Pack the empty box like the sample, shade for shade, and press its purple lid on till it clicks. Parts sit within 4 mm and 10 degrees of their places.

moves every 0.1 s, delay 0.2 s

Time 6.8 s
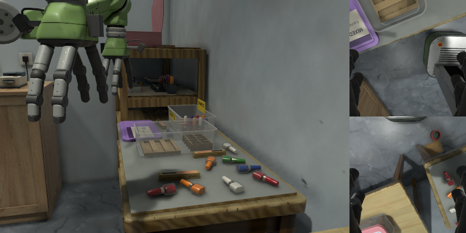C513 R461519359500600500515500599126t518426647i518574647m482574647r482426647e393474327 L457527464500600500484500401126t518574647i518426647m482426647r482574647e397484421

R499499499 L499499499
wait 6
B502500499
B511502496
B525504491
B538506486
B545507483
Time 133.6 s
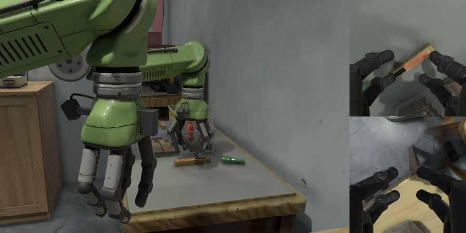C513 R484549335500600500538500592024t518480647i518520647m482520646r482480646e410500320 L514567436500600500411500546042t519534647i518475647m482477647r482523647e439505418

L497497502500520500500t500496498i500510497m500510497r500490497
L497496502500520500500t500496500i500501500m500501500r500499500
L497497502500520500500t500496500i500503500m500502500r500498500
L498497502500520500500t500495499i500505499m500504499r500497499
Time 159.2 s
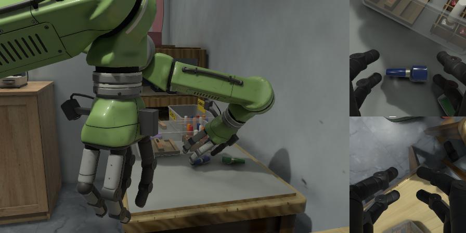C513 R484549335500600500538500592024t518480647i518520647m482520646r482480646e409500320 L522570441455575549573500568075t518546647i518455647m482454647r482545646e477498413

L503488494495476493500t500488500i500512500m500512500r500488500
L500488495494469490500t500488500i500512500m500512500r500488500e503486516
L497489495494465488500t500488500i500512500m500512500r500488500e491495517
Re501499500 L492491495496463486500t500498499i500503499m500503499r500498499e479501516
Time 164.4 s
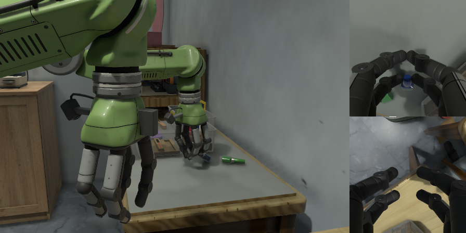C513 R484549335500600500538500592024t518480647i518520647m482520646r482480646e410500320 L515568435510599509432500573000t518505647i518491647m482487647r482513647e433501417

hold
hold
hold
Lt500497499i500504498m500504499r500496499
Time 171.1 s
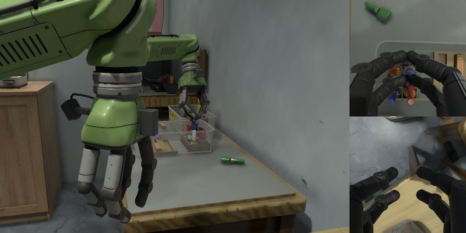C513 R484549335500600500538500592024t518480647i518520647m482520646r482480646e410501320 L520551472510590457403500478000t518505646i518492646m482493644r482508645e457490446

hold
hold
hold
hold
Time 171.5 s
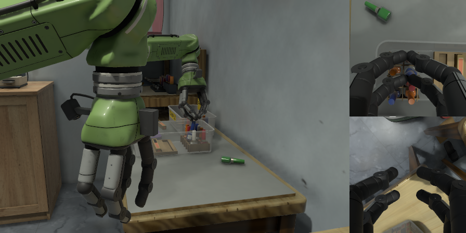C513 R484549335500600500538500592024t518480647i518520647m482520646r482480646e410501320 L520551472510590457403500478000t518505646i518492646m482493644r482508645e457490446

hold
hold
hold
L499499498t500498499
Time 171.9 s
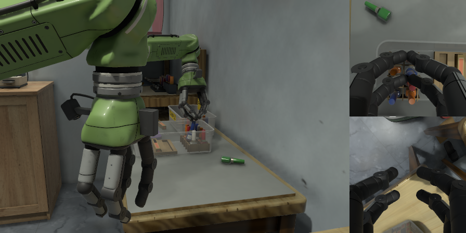C513 R484549335500600500538500592024t518480647i518520647m482520646r482480646e410501320 L520551472510590457403500478000t518505646i518492646m482493644r482508645e457490446

L499497498t500503500i500499500m500496502r500503501e501502499
L499496498t500511500i500492500m500492502r500507501e501503500
L499496499500500501500t500515501i500489501m500490502r500510502
L500497500499500502500t500512500
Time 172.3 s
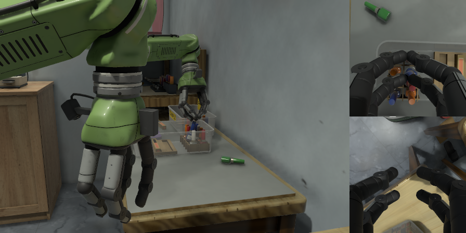C513 R484549335500600500538500592024t518480647i518520647m482520646r482480646e410501320 L520551471510590457403500478000t518506646i518491646m482491645r482509645e457490446

L501499501497501504500t500506500
L502501501495501507500t500501500i500498500r500502500
L503501502495500509500
Re500499500 L503501502495500510500e520491516
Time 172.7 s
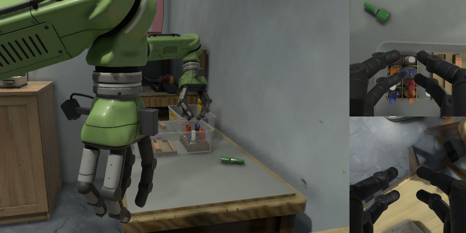C513 R484549335500600500538500592024t518480647i518520647m482520646r482480646e410501320 L520550472507589455402496478022t518520646i518482647m482482647r482518647e459489448

L502500501495500509500t500499500
L501500500496500507500
L500499500497500504500
L499499500498501502500
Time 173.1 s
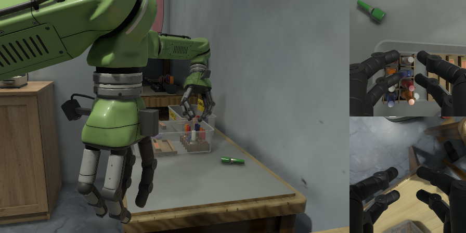C513 R484549335500600500538500592024t518480647i518520647m482520646r482480646e410501320 L521551472494586449404481479022t518519647i518481647m482482647r482518647e467484454

hold
L500499499501500500500
hold
L499499499
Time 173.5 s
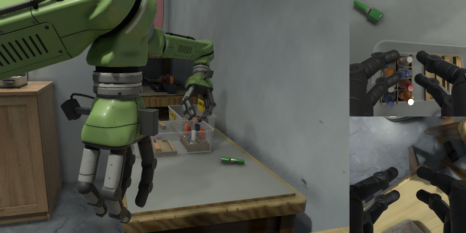C513 R484549335500600500538500592024t518480647i518520647m482520646r482480646e410501320 L521551473490584446405476481021t518519647i518481647m482482647r482518647e471482457

L499499500
L503500501
L507502501501499500500
L507505501
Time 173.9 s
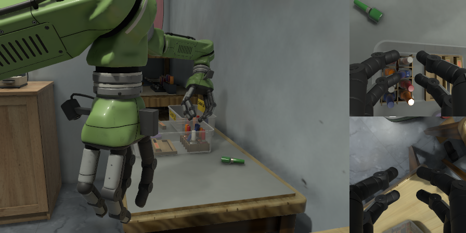C513 R484549335500600500538500592024t518480647i518520647m482520646r482480646e410501320 L521551473490584447405476480021t518519647i518481647m482482647r482518647e470482456

L505507500
L502506500
L499505500
L497502499
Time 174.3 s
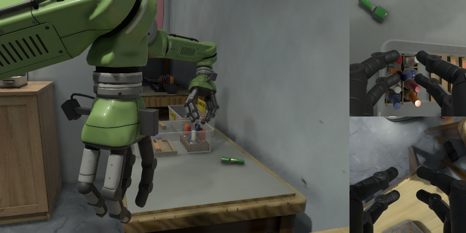C513 R484549335500600500538500592024t518480647i518520647m482520646r482480646e410501320 L524553473490584447405476479021t518519647i518481647m482482647r482518647e473483457

L495500498
L494499497
L494499497
L494499498
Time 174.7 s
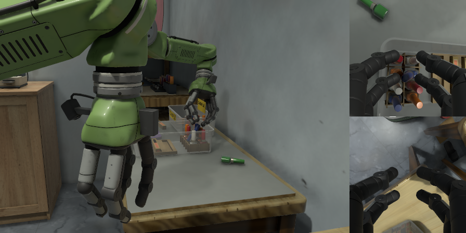C513 R484549335500600500538500592024t518480647i518520647m482520646r482480646e410501320 L524555473491585447405477479021t518519647i518481647m482482647r482518647e472484457

L493499498
L495498498
L496499498
hold
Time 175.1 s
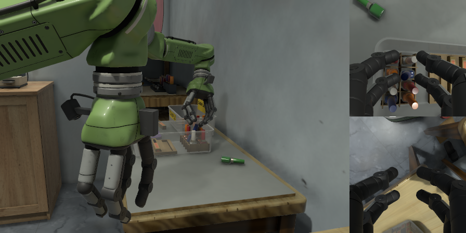C513 R484549335500600500538500592024t518480647i518520647m482520646r482480646e410501320 L522555473491585448405477479021t518519647i518481647m482481647r482518647e471484456

L498499499
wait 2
Le501509500
Le501509500
hold
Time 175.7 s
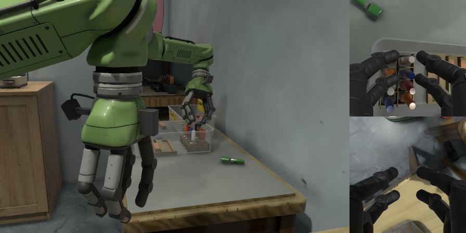C513 R484549335500600500538500592024t518480647i518520647m482520646r482480646e410501320 L521555472491585447405476479021t518519647i518481647m482481647r482518647e470485456

L499498499t500503500i500498500m500497500r500503500
L498492499500499500500t500508500i500492500m500492500r500509500
L497485502500498500500t500514500i500487500m500486500r500514500
L490482509500494499500t500517500i500483500m500483500r500517500
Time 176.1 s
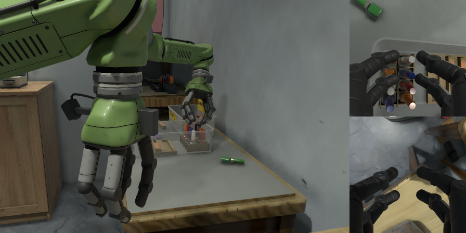C513 R484549335500600500538500592024t518480647i518520647m482520646r482480646e410501320 L521555472491585447405476479022t518519647i518481647m482481647r482519647e470486456

L483484517500489498500t500518500i500481500m500481500r500518500
L475489526500484498500t500518500i500481500m500481500r500519500
L471492532500481497500t500518500i500481500m500481500r500519500e473504508
L469496534500478497500t500518500i500481500m500481500r500519500e470508507
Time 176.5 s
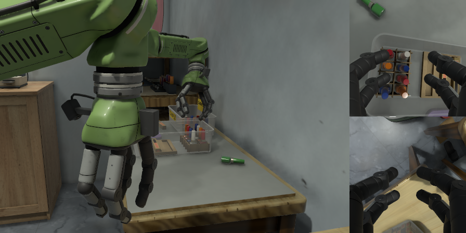C513 R484549335500600500538500592024t518480647i518520647m482520646r482480646e410501320 L517548478498585447408478468062t518540647i518461647m482461647r482538647e463483457

L469498533500476496500t500518499i500481499m500481499r500519499e469509504
L470499532501474496500t500513499i500486499m500486499r500514499e469510501
L470499531502473496500e470511498
Re500499500 L471499531502473497500t500503500r500504500e472512496
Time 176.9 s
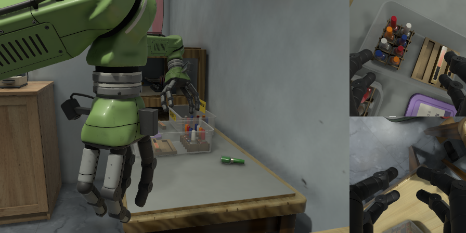C513 R484549335500600500538500592024t518480647i518520647m482520646r482480646e410501320 L507547491517584449419482444102t518560647i518441647m482441647r482558647e453486459

L471499530502473497500
L472499530503473496500
L471499530503473497500
L471499530503473497500
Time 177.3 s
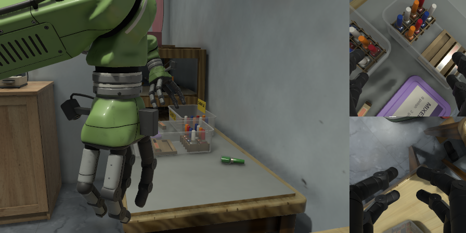C513 R484549335500600500538500592024t518480647i518520647m482520646r482480646e410501320 L495547506541584464450487414118t518568646i518434647m482434647r482567646e439492457

L471499530504473498500
L471500531504474498500
L473502532504474498500
L477508533504476499500
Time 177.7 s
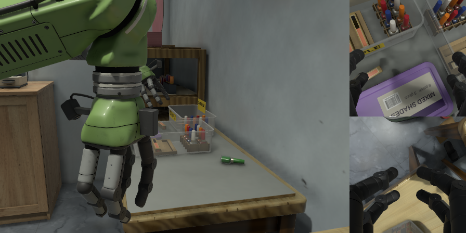C513 R484549335500600500538500592024t518480647i518520647m482520646r482480646e410501320 L484547521554583487487493401118t518568646i518434646m482433646r482567646e431495454

L484516532504477499500
L496524529504480499500
L508531522504483500500
L514530514503488501500
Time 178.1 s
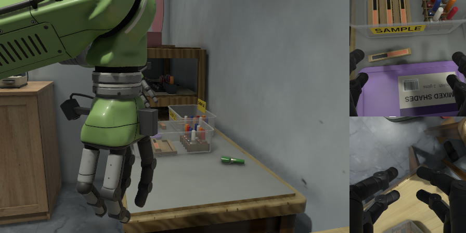C513 R484549335500600500538500592024t518480647i518520647m482520646r482480646e410501320 L477552536557581510521497402118t518568646i518434646m482433646r482567647e429499453

L515525508502493500500
L513518504501497500500
L510512502
L505506500
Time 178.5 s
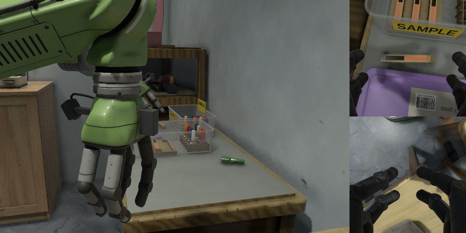C513 R484549335500600500538500592024t518480647i518520647m482520646r482480646e410501320 L481562541555581520535500406118t518567646i518434646m482433646r482567647e431502454

hold
L500499499
hold
hold
